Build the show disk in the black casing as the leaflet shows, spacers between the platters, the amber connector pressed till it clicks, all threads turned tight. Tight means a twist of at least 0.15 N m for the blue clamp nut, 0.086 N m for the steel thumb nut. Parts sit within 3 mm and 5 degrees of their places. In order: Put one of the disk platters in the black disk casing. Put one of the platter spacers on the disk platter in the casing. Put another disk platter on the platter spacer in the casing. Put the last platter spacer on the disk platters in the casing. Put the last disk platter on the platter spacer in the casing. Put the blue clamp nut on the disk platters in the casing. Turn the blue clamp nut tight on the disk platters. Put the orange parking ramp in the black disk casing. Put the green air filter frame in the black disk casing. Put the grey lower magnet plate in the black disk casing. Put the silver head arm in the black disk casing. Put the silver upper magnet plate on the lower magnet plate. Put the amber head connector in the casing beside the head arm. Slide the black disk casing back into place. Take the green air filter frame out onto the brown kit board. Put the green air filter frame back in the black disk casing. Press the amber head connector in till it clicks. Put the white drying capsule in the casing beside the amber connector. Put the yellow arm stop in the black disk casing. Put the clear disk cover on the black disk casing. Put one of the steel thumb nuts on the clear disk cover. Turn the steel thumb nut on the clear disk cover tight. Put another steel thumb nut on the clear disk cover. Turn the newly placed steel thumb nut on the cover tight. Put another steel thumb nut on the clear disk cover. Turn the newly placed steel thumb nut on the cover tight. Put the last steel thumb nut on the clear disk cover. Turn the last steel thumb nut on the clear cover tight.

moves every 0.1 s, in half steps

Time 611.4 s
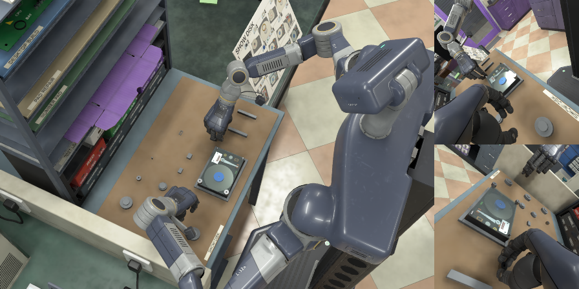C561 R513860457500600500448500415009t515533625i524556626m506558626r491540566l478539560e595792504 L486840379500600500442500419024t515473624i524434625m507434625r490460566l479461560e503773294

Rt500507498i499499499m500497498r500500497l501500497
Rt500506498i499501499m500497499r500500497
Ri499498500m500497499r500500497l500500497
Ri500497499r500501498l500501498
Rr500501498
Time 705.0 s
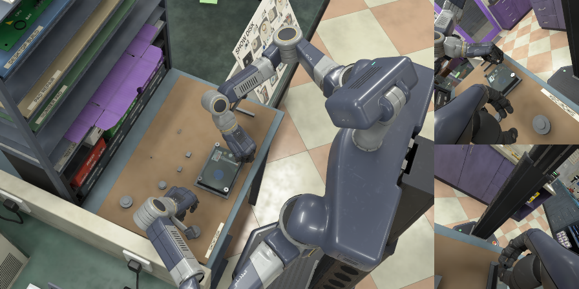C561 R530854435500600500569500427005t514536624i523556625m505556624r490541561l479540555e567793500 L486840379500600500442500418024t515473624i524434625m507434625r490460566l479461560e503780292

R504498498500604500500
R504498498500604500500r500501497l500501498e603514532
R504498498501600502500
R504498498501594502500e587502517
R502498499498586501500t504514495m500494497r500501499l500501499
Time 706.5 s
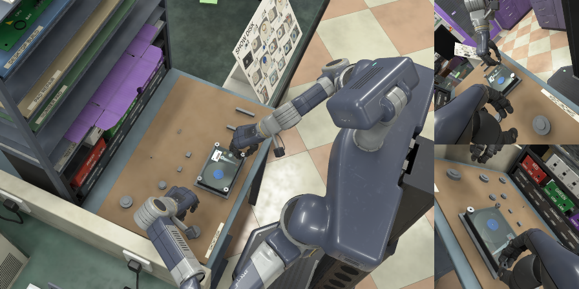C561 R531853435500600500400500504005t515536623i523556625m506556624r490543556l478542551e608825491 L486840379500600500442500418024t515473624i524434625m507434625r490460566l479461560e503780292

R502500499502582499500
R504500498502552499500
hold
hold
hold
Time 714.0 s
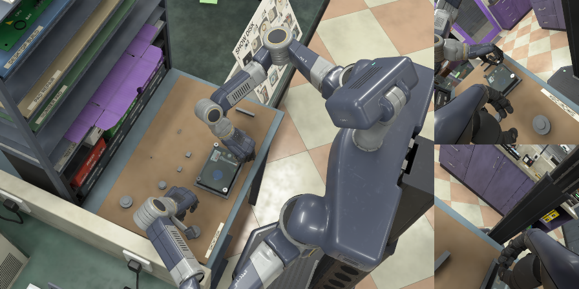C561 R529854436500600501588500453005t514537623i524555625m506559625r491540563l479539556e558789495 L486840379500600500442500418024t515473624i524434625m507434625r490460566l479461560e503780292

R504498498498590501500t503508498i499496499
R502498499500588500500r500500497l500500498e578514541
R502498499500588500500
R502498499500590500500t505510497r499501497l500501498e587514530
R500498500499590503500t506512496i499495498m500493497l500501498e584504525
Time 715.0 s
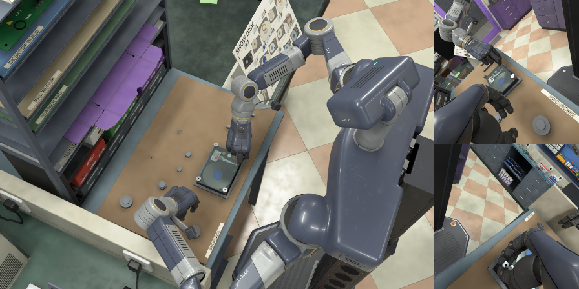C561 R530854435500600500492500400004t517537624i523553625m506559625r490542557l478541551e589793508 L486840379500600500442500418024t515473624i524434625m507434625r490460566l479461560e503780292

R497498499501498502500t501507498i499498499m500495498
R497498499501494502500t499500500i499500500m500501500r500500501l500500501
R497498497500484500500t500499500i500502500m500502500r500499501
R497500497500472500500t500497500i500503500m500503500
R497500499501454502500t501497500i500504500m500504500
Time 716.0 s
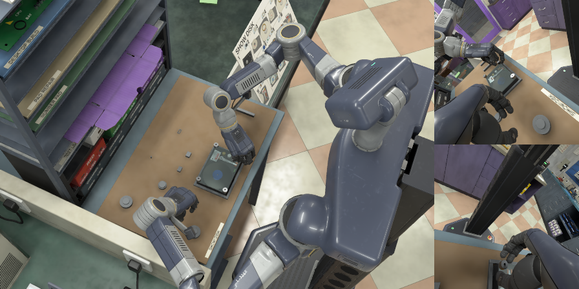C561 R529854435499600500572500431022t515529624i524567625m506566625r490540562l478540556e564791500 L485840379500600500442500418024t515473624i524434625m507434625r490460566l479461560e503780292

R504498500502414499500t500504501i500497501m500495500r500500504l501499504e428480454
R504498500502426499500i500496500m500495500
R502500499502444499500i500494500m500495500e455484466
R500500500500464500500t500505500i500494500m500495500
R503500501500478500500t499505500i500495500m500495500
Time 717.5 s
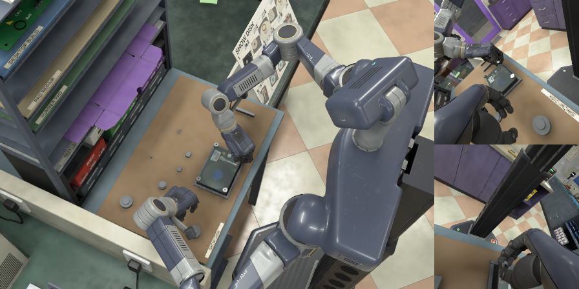C561 R530853436500600500567500425005t510537624i524553625m506560626r490540561l479540555e566791501 L486840379500600500442500418024t515473624i524434625m507434625r490460566l479461560e503780292

R499500498500592500500t511522492m499485493r500500497l500500498
R498502496501570502500t511524491m498484493l500500498
R496502495499534503500t505523491i499495498r500501497l500501498
Rl500501498
Rt497515493
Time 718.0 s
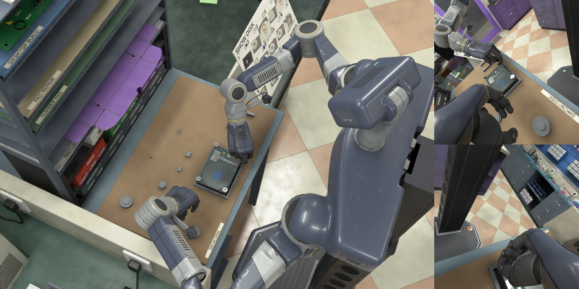C561 R531853435501600499523499403000t521545622i524553624m506557626r491541557l479541552e580794506 L486840379500600500442500418024t515473624i524434625m507434625r490460566l479461560e503780292

R490500502m500489495r499501499l500501499
R493500503502500504500t495511495i498495498m500492496r499501500e494490501
R493500503t494500499i499501499m500499498r500499502l501499503
Rt493487501i500508500m500507499r500499506l500499503
Rt493482502i501511500m500510500l500498505
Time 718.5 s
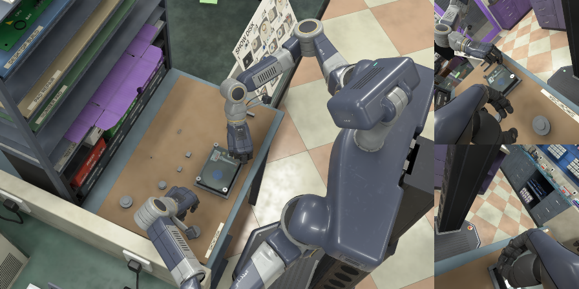C561 R531853435501600499523499403000t523545622i524557625m506558624r490540559l479541553e580792506 L486840379500600500442500418024t515473624i524434625m507434625r490460566l479461560e503780292

Rt491480503i500509501m500510501r500500504l500499503
Rt489478504m500505501
Rt487477503r500500502l500500502
Rt486477502r500500502
R499498503t495494500r500500502l500500502
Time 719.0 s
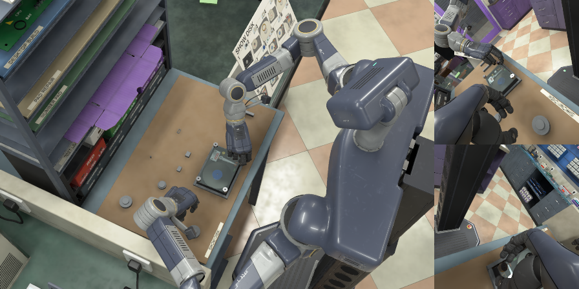C561 R529854435500600500522500403031t511520624i524566626m506567625r490540564l478540558e580792506 L486840379500600500442500418024t515473624i524434625m507434625r490460566l479461560e503780292

R504488498t503505500r500500502
R505478497t505509500l501500501
R504472500
R503476501
hold
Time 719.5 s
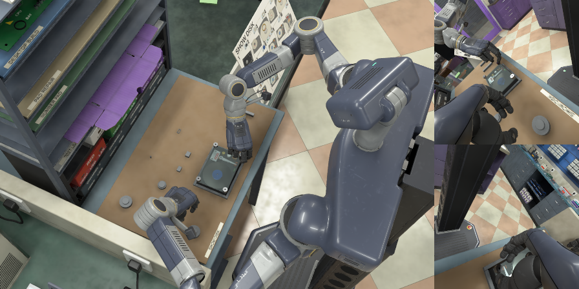C561 R529849435499600500523500403026t515526624i524566626m506567625r490540566l479540559e580790507 L486840379500600500442500418024t515473624i524434625m507434625r490460566l479461560e503780292

hold
hold
hold
R501498502500486500500t500502500i500498500m500498500
R499498503500468500500t501508498i500495498m500496498r500500498l500500499
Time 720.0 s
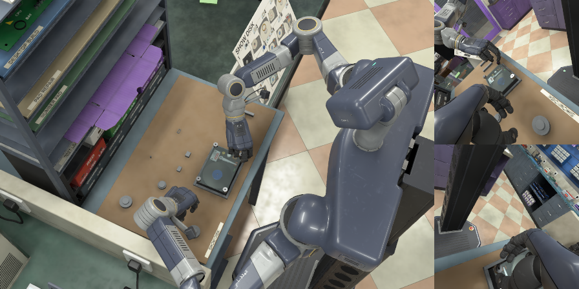C561 R529848436500600500530500405023t515527624i524565626m506566625r490540566l479540559e579790507 L486840379500600500442500418024t515473624i524434625m507434625r490460566l479461560e503780292

R499500503502440499500t500503499i500497499m500498499r500500499l500500501e436488477
R502500499502414499500t500499500i500501500m500501500r500500501
R501500497500402500500m500502501r500500501e408480454
R502500499500400500500m500501501
R502498499500400500500e422480446
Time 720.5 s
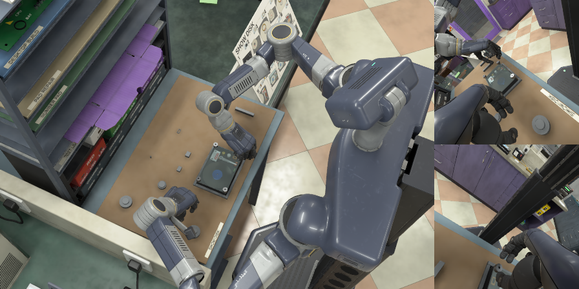C561 R529848436500600500591500459022t515528624i524565625m506566625r490540566l479539560e559787497 L486840379500600500442500418024t515473624i524434625m507434625r490460566l479461560e503780292

R502500499500408500500e432468448
R503510501502442499500e455468464
R503520501e482486484
R503524503e496502495
R503522503
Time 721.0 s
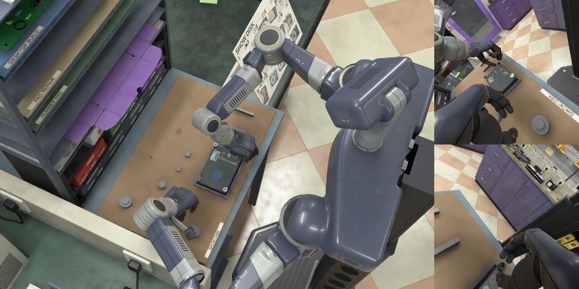C561 R529852436501600500600500493022t515528624i524565625m506565625r490540566l479540560e549782489 L486840379500600500442500418024t515473624i524434625m507434625r490460566l479461560e503780292

R503512501
hold
R504500498
Rt500504500i500496500m500495500
hold
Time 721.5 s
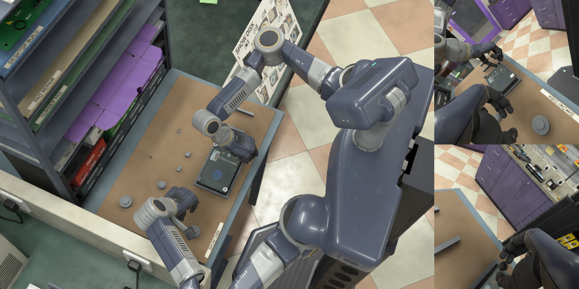C561 R529854436500600501600500493021t515529624i524565625m506565625r490540566l479540560e549783489 L486840379500600500442500418024t515473624i524434625m507434625r490460566l479461560e503780292

Ri500495500m500495500
Rt500503500i500495500m500495500
Rt500503500i500495500m500495500
Ri500495500m500495500
Rt500503500i500495500m500500499
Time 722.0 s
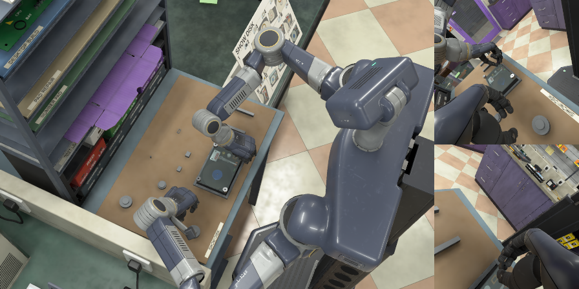C561 R529853436500600500600500493009t515533624i524557626m507557626r490540566l479540560e549783489 L486840379500600500442500418024t515473624i524434625m507434625r490460566l479461560e503780292

Rt500499500i500498500m500498499
Rt501507498i499497499m500495498r500500499l500500499
Rt501514496i498494497m499491497r500500497l500500497
Rt501514495
R501500502498506501500t501514495i499493497m499492496r500500497l501500497
R503498501498518501500t501513496r500500497l501501498
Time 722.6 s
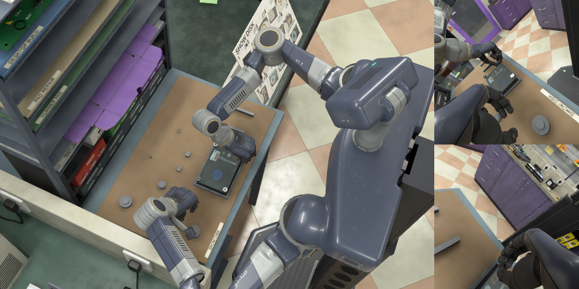C561 R529854436500600500600500492006t516535624i523556625m506556626r490540563l479540557e549783489 L486840379500600500442500418024t515473624i524434625m507434625r490460566l479461560e503780292

R503498501500532500500l501501498
R503498501501552502500m500493497r500500497l500500498e530508526
R503498501501574502500
R503500501500588500500r500500497l500500498e563514546
R503500501498590501500
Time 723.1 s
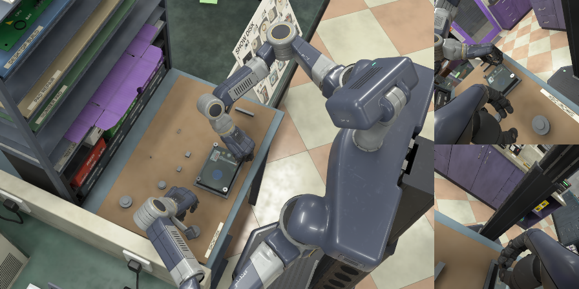C561 R529854436500600501579500439005t512536624i524554625m506557626r490540559l479540554e560786498 L486840379500600500442500418024t515473624i524434625m507434625r490460566l479461560e503780292

R502498499498590501500t506515495m499489495r500501498l500501498e580512545
R500500500500592500500t509517494i498495498m499486493l500501498
R497500499501572502500t506519493i498494498r499501499e565504527
R495502498501536502500m498484493r499501499l500501499
R493502499
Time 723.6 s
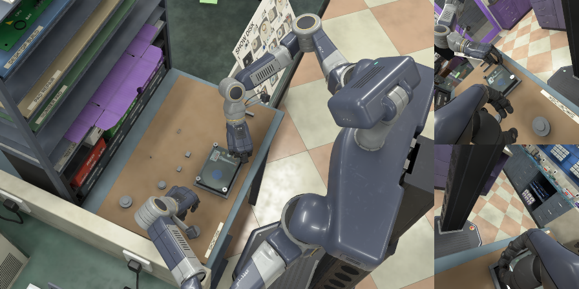C561 R530853436501600500525499403005t512535624i522549623m509562627r490541557l478541551e578788507 L486840379500600500442500418024t515473624i524434625m507434625r490460566l479461560e503779292

Rr500501499
hold
Rt502515494i500500499m498485493r500501500
Rt501506498i501506501m498492496r500499502l500500502
Rt500495500i502513502m499500497r500499505l501497505
Rt499491501i502514502m499503498r500498509l501498504
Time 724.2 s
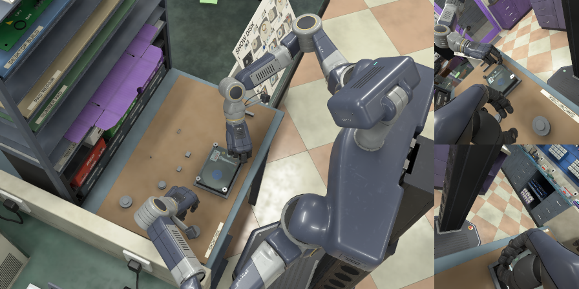C561 R529853436501600500524499403009t517535623i524557624m507561625r490541560l479540554e578788507 L486840379500600500442500418024t515473624i524434625m507434625r490460566l479461560e503780293

Rt498490501i501513502m499505499r500499507l500499503
Ri500508501m499504500l500500502
Rt499498500i499503500r500500502
Ri499500500l500500502
R504498500500492500500t500501500i500499500
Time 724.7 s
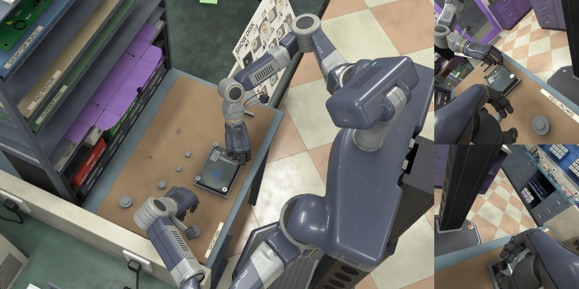C561 R529853436500600500525500403023t515528624i523566625m506566625r490540566l478540558e578788507 L486840379500600500442500418024t515473624i524434625m507434625r490460566l479461560e503779292

R504500498500480500500i500499500l500500502
R501500497500456500500e458496484
R501500497500426500500
R501500497500406500500e410490453
R504500498500400500500l501499501
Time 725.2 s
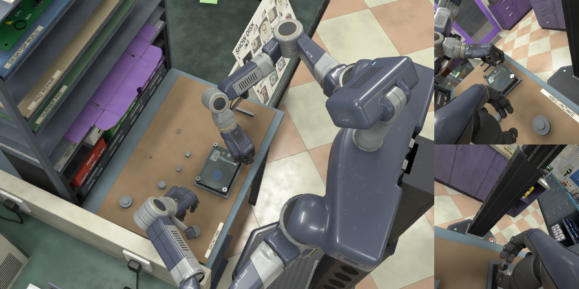C561 R529854435500600500576500436022t515528624i524566625m506566625r490540566l478540559e564787500 L486840379500600500442500418024t515473624i524434625m507434625r490460566l479461560e503780292

R504498498500400500500e419480445
R502498499500402500500
R503498501502424499500
R503500501502464499500
Re493492494
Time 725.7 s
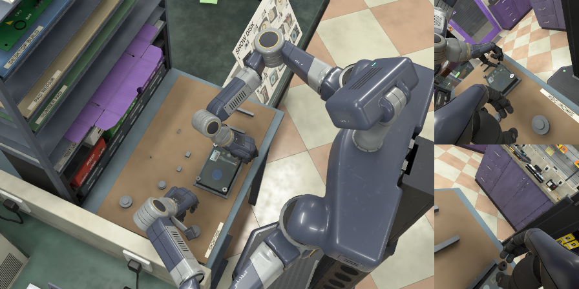C561 R529854435501600500600499494022t515528624i524566625m506566625r490540566l479539560e549784489 L486840379500600500442500418024t515473624i524434625m507434625r490460566l479461560e503779292

hold
Rt500504500i500495500m500496500
hold
Rt500504500i500495500m500496500
Rt500504500i500495500m500495500
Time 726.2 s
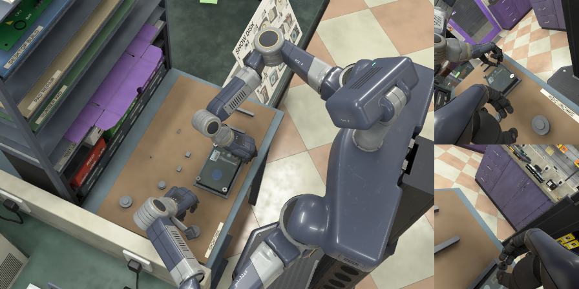C561 R529854435501600500600500493014t515532624i524560625m506561625r490540566l479539560e548783488 L486840379500600500442500418024t515473624i524434625m507434625r490460566l479461560e503779292

Ri500495500
Rt500504500i500495500m500495500
Rt500499500i500494500m500495500
Ri500500499m500498500
Rt501508497i499496498m500498498r500500499l500500499
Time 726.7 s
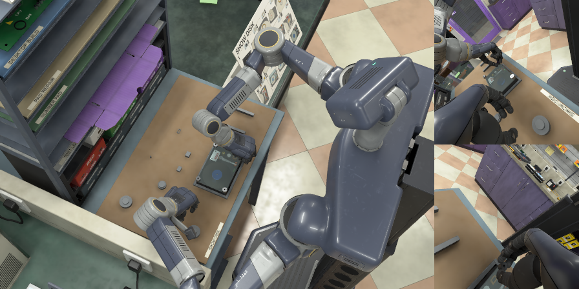C561 R529853435501600500600499493009t515532625i524556626m506556626r490540566l479539560e548783488 L486840379500600500442500418024t515473624i524434625m507434625r490460566l479461560e503779292

Rt502518495i498493497m500495497r500500497l500500497
Rt501517495l501500497
Rt501514496r500500497
R504498500500502500500i498492497r500500497l501501497
R504498500501506502500m499494497r500500497
